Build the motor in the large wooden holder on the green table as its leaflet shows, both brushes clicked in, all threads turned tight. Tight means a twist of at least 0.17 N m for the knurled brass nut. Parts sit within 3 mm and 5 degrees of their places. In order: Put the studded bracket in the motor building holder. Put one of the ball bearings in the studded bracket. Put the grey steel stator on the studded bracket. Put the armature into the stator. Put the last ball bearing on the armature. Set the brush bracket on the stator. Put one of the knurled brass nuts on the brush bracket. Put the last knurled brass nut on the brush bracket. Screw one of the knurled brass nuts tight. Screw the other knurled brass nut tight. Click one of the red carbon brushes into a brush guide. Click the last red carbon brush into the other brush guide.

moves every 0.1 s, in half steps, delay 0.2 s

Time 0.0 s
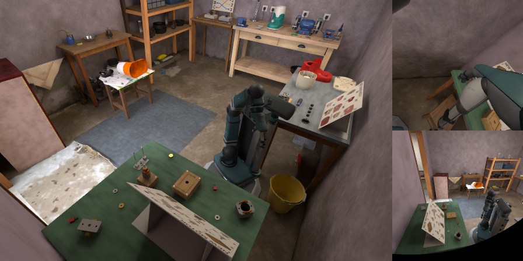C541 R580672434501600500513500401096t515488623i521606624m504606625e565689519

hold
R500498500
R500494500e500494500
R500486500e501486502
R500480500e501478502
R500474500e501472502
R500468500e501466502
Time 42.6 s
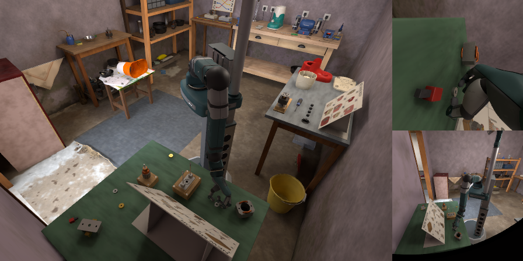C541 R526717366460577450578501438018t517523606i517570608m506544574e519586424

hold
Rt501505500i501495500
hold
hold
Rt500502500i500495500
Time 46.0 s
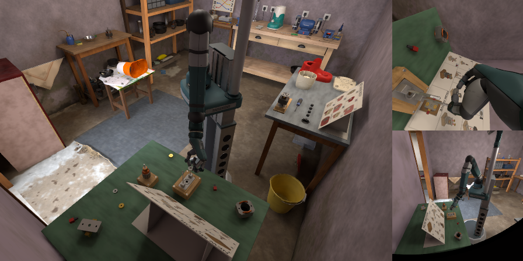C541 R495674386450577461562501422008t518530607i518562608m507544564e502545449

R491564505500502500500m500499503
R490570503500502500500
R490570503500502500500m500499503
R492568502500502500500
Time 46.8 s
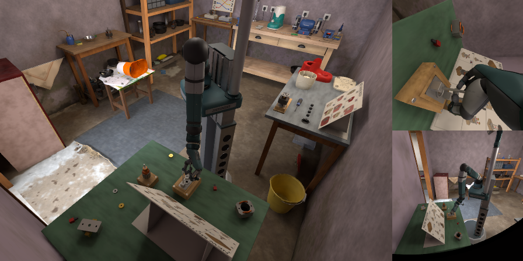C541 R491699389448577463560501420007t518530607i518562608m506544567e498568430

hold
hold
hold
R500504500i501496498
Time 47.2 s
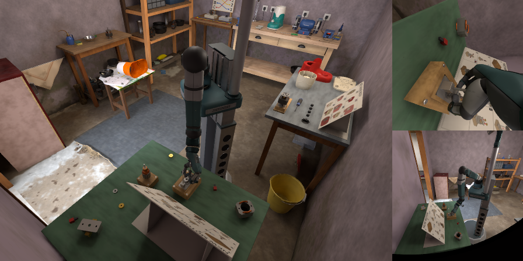C541 R490702389448577463559501420007t518530607i518562608m506544567e498570429

R500508500
R502510499499500498500
R502510499i500497498
R501510502
R501508502
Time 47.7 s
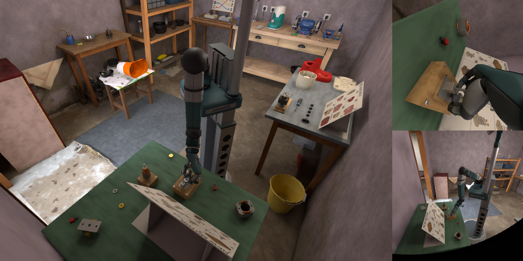C541 R491703389448577463559501419007t518530607i518562608m506544567e498571428

R500506500
R500502500
hold
hold
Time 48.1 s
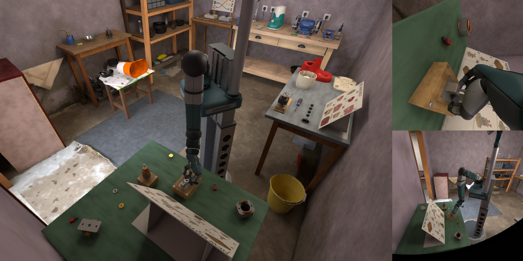C541 R491705389448577463559501419008t518530607i518562608m506544567e498573427

Rt500501499i501498499
Rt500500499i500499500
Rt500499500i500501500
Rt499496500i499503500
Rt499495501i499505500
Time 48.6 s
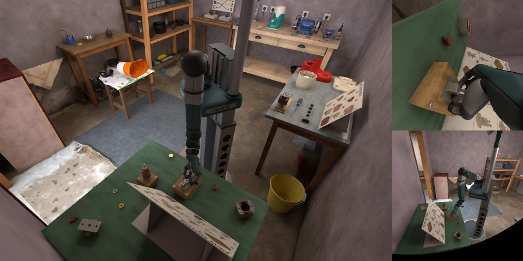C541 R491705389448577463559501419008t518530606i518562608m506544567e498573427

Rt500497500m500500503
Rm500500505
Ri500501500m500500505
Rm500500504
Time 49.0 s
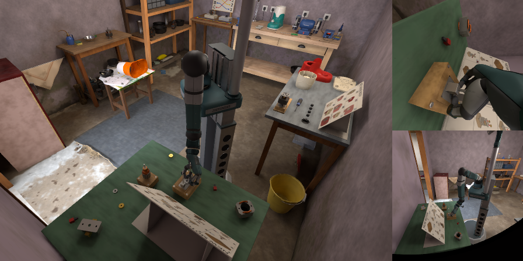C541 R491705389448577463559501419014t517526607i517567608m506544568e498573427

R500492500
R502482499
R504464499
R506446500
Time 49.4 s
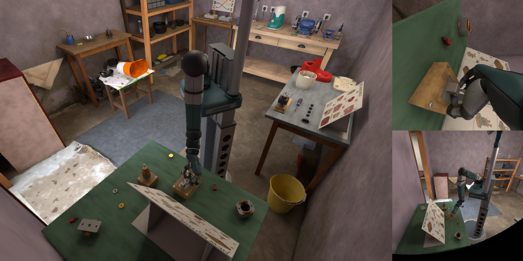C541 R491704389448577463559501419015t517526607i517568608m506543574e498572428

R506430498500498500500
R508420498
R508418498500498500500
R508422498500498500500
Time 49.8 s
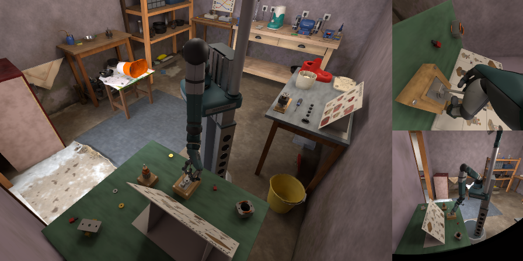C541 R492692389449577462560501420015t517526607i517568608m506543574e500558437

R506436498
R504456499
R502478499
R502492499
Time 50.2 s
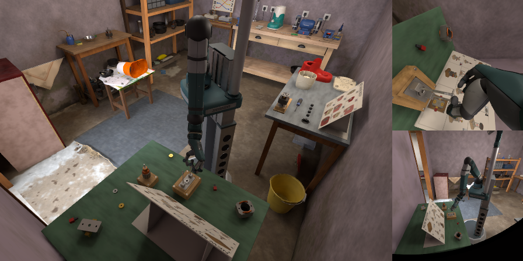C541 R494678389449577462561501421015t517526607i517568608m506544574e501548446

R500500500500500500500
hold
R500500500t499495500i499506500
R508494492501502496500t498487506i498517509
R516490483502502491500t499483514i498524517
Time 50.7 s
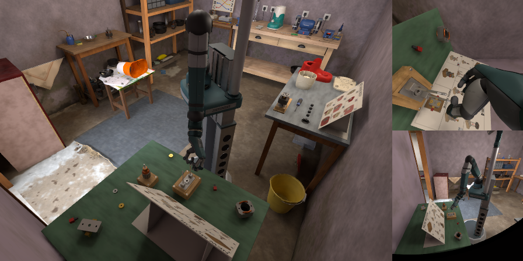C541 R494675389450577461561500421015t517526606i517568608m506544574e501546448

R532496473504506484500t499481516
R547506460506508478500t500486511
R566520447511512470500t501494504
R583528440513516465500t501499501
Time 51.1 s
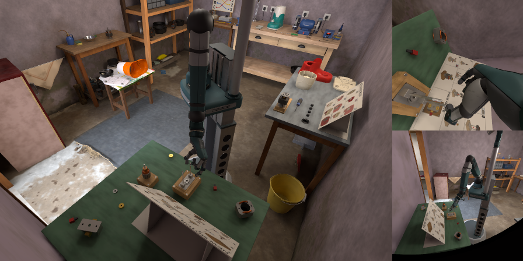C541 R498674385454581464559498420044t516508620i515592624m506544574e503545449

R597534438515518463500t500499500
R604538441515520463500t498498500
R610540445515520465500
R613542451518520466500
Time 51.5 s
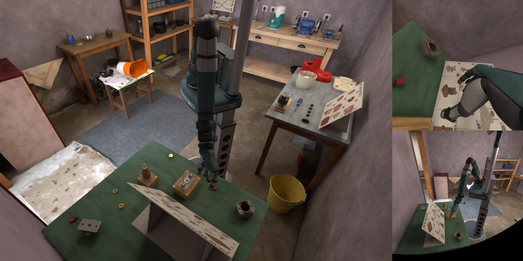C541 R514680374471593476549493413051t517502624i515593625m506544574e509551443

R613542459516520469500
R611542466517518471500
R598538473514516475500
R582532480512514482500
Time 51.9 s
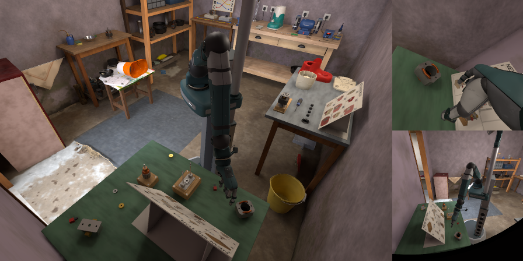C541 R537690363492599491534494406053t515500624i515593625m506544574e519561436

R559524488509510487500
R540516493504506491500
R520508499501504496500
hold
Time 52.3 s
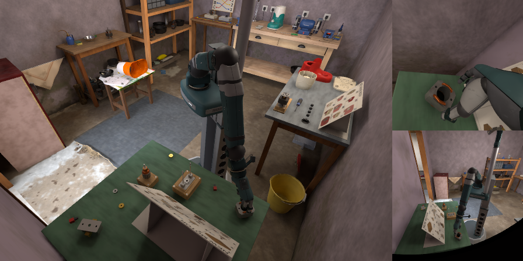C541 R554697359505600501524500403053t515500624i515593625m506544574e526571432

R500500500500500500500
hold
R500500500
R502510501
R502522501
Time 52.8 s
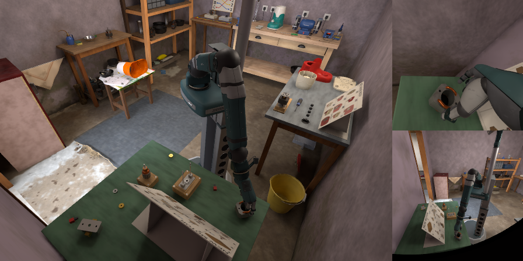C541 R557698359507600502522500402053t515500624i515593625m506544574e528572432

R500530500
R500532500
R500526500
R501518502t500504499i500495497
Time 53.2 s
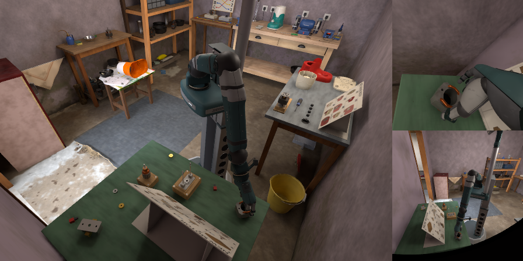C541 R557702359507600502522500403053t515500624i515593625m506544574e528575430

R500508500t501509495i501487484
Rt501512487
Rt501510492i500499500
Rt500503501i500501508m500500498
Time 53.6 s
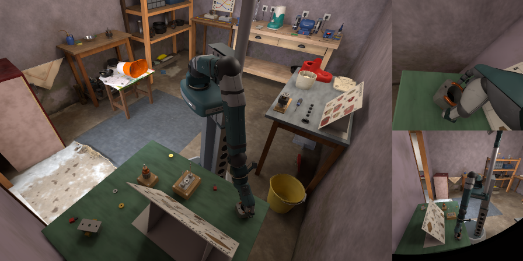C541 R557706359507600502522500403040t515507622i516582616m506544574e529579429

Rt500501506i500498507m500500497
R500500500t499502504i500495500m500500497
R500502500499494504500t500505498i500495496m500500497
R501502502496486509500t500505496m500500497
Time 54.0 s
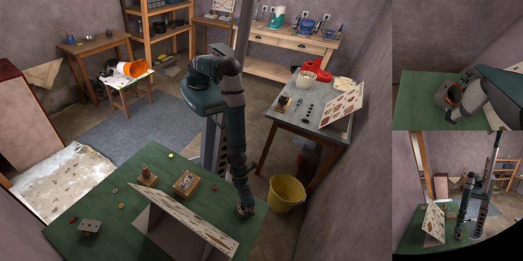C541 R557706359507600502522500403037t516511619i516582620m506544572e529578429

R502500501493478514500m500500497
R504500501493470521500m500500497
R505498503490464523500t499503499m500500497
R505498505488464524500m500500497
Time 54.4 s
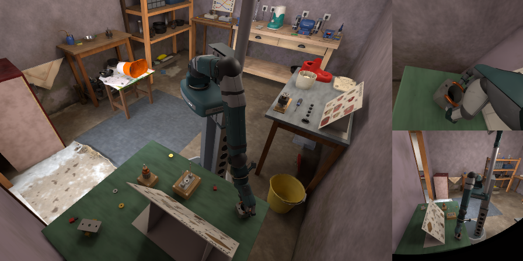C541 R557707359501600500531499405035t516513617i515582617m506544568e529579429

R505498505485464523500
R505498505485464523500m500501497
R504500505483464523500
R504500505481464522500
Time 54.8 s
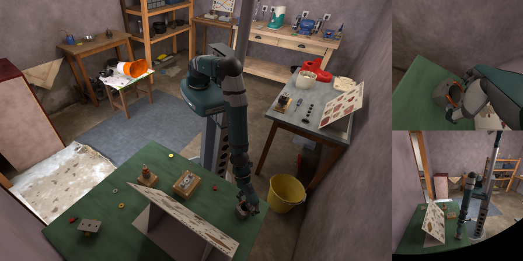C541 R557707359484598488557499418035t516512617i515581617m507544565e531579430

R502500508477466523500
R502502508477468521500
R502502508474468519500i501496499
R502502508472470520500
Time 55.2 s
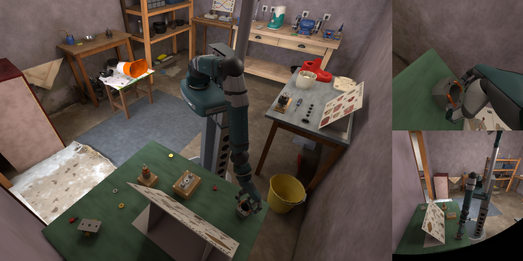C541 R558706359474591468576500435036t516512617i515581617m507545563e532579430

R500504508470472519500t499504499
R500504506471476516500
R500504506476484513500
R499502504484490509500t499503499i500497499
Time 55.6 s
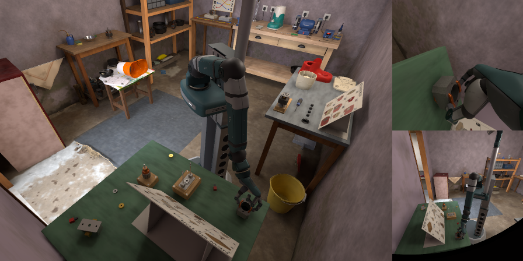C541 R558706360471578445588500453036t516512616i515582616m507545563e534581430

R501502502491494505500t500501500i500499500
Rt500499502i500501502
R501500502500500500500t500497506i500503506
Rt500496508i500504509
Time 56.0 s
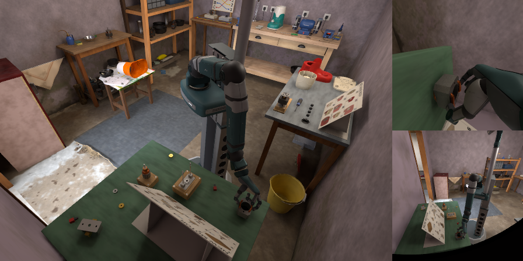C541 R558707360471570435591500459036t515512616i515582616m507545563e535583429

Rt500495506m500499505
Rt500496503i500505503m500498507
Rt502496501m500499509
Rt502496500
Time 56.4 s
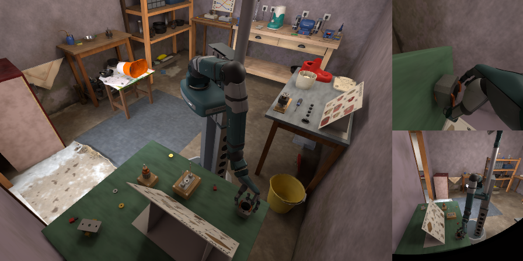C541 R558707360471570435591500459044t515506624i515587625m507544565e535583429

Rt499497500i500502500m500501504
hold
hold
Rm500500501
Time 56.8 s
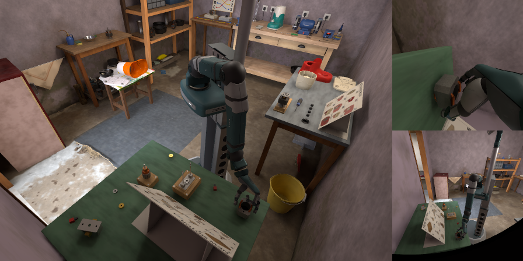C541 R558707360471571435591500459050t516503625i515591625m507543573e535583429

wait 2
R500482500
R500464500t500498500i500501500
R500458500
R499466502502502499500
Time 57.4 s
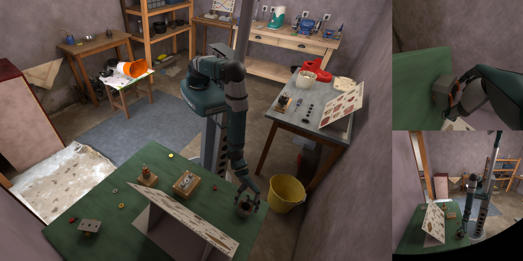C541 R558704360471570435591500459050t515502625i515592625m507544574e535582430

R501476502509504495500
R502484501513508494500
R503492503515508494500
R501496502513508494500
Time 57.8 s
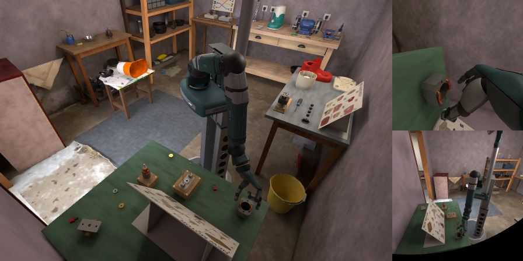C541 R558698360471573439590500457053t515500625i515593625m507544574e534575432

R501500502
hold
hold
hold
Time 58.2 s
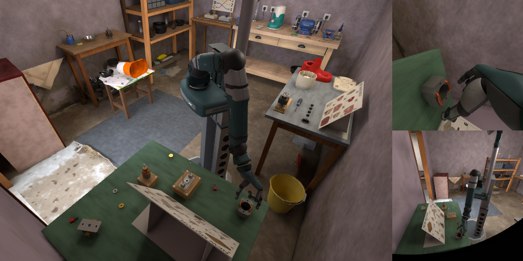C541 R558698361471578445588500453053t515500625i515593625m507544574e533573433

R500512500499502498500
R501524502
R501532502
R500532500
R500530500
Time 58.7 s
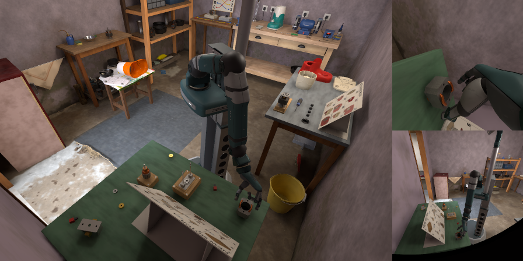C541 R558701361471579445588499453053t515500625i515593625m507544574e533575432

R500520500500500500500
R501510502
hold
hold
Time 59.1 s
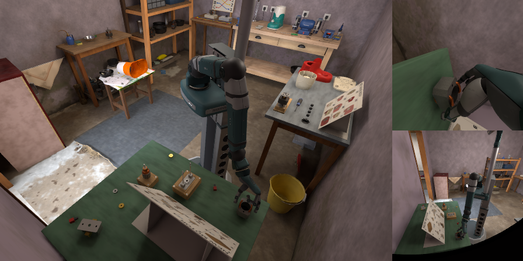C541 R558706361471579446588500453053t515500625i515593625m507544574e534580430

Rt500503500i500496498
R500500500t501507495i501488485
Rt501510488i501488484
Rt500511484i500497492
Rt501507494i500502504
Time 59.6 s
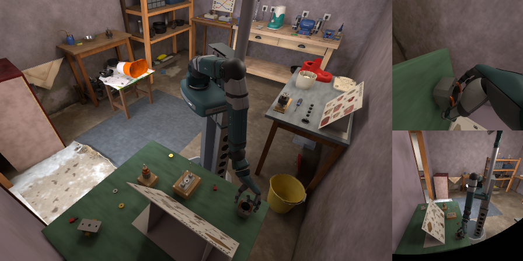C541 R558706361471579445588499453042t515506623i515582617m507544574e534581430

Rt500502507i500499506m500500498
Rt500499512i501495503m500500497
R500502500495496504500m500500497
R499504502491494505500t500504497i501494494m500500497
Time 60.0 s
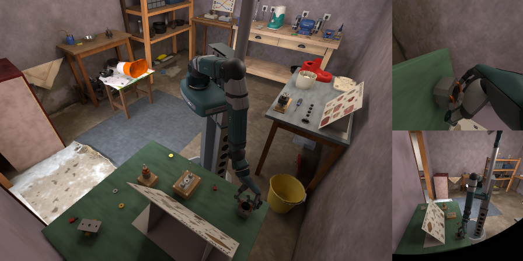C541 R558706361471579445588499453036t516512618i515583617m507544573e534580430

R499504504489492505500t500506495m500500497
R499502504489492505500t499504497i500496497
Rt500501502i500500503m500500501
Rt500498505i500502506m500500502
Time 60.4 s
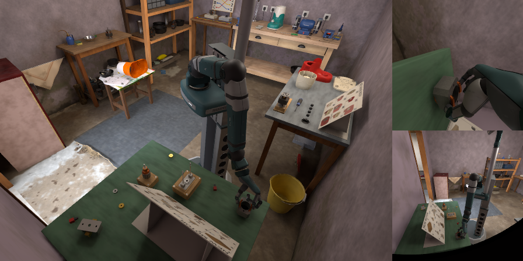C541 R558707361471575440590500456036t516511620i516580613m507544570e535582430

Rt498498506i500502508
Rt498497505i500505510
Rt500497502i500506507m500500502
Rt502495500i500506503m500500503
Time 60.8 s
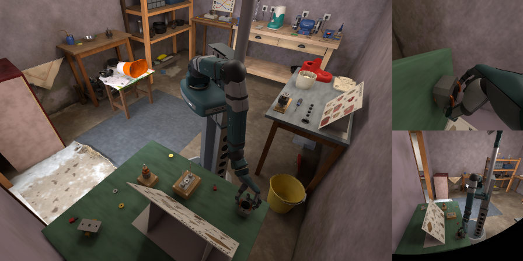C541 R558707361471573438591499458040t515508625i516583621m507544571e535582430

Rt501496498i500504500
hold
Rt499498499
hold
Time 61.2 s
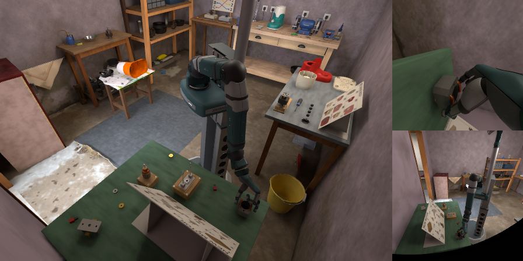C541 R558707361471573438591499458047t516504626i516590626m507544573e535582430

Ri500501500
Rm500500501
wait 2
R500482500
R500466500t500493500i500506500
R500462500t500491500i500508500
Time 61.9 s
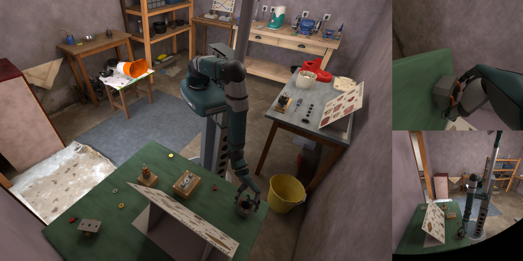C541 R558706361471573438591499458050t515502625i515592625m506544575e535581430

R498468501501502498500i500507500
R498478501506508490500
R498486499510514483500
R498490499516522475500
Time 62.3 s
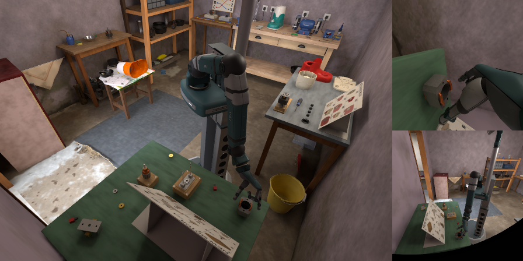C541 R558699361472573438590498457064t515493625i515601625m506544575e534576432

R497488497520530468500
R495488497526540458500
R495488497528548451500
R495488495531554446500
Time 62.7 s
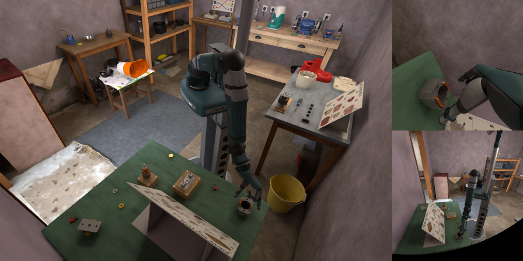C541 R558697361477585453579488440064t515493625i515601625m506544575e533573433

R493490496531558446500
R493492496531560446500
R493496496531560446500
R493500498528558449500
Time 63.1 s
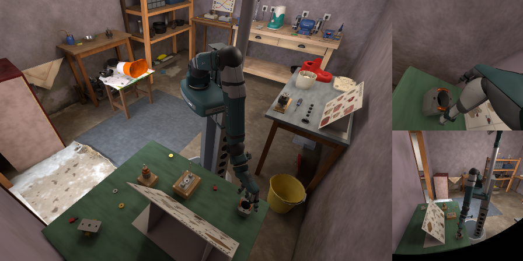C541 R558696362500598479542481411064t515493625i515601625m506544575e530571433

R493502498523552456500
R492506500519542464500
R494510500515534471500
R496516501509524481500
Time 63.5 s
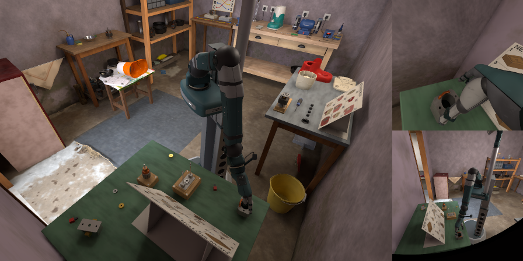C541 R558696362531595492495493400064t515493625i515601625m506544575e527570432

R498516501505514488500
R498512501503506495500
hold
R498500501500500500500
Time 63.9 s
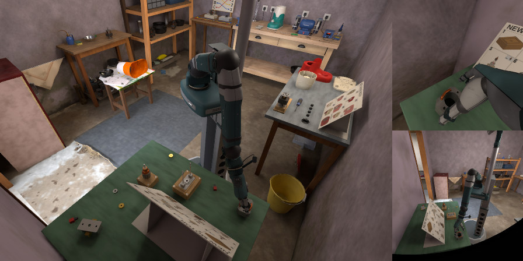C541 R558699362540592492482499402064t515493625i515601625m506544575e527572431

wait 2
R498506501499504496500
R498516501498508492500
R499526502497510490500
R499532502498508492500
